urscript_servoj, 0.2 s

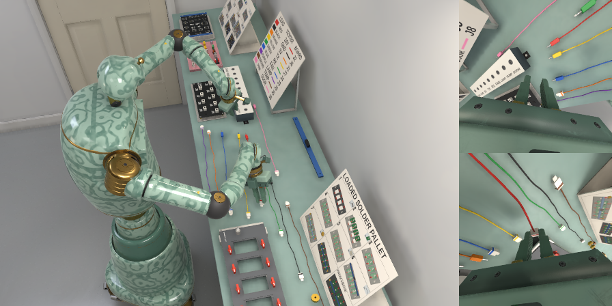R joints 75 23 -85 84 98 -127 49, 528 -183 72, 12 -39 -91, 81 -49 32, 15. L joints 110 41 -121 104 104 -93 44, 508 279 141, 18 31 -93, -71 -61 -34, 22. Torso joints 345. Base. Camera 287 -1191 1448, 9 68 -73, 98 -18 -5
servoj([1.3129, 0.4077, -1.4795, 1.4741, 1.7132, -2.2121, 0.8523]) # right
rq_move(220) # right
servoj([1.9172, 0.7206, -2.1051, 1.8178, 1.8128, -1.6179, 0.7745]) # left
rq_move(205) # left
set_torso([0.345])
set_base([0.000, 0.000, 0.0000])

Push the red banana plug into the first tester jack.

servoj([1.2927, 0.4965, -1.4373, 1.6397, 1.6324, -2.1081, 1.0267]) # right
rq_move(255) # right
servoj([1.8549, 0.5415, -2.1235, 1.6474, 1.9027, -1.7027, 0.6450]) # left
set_base([0.000, 0.000, 0.0001])
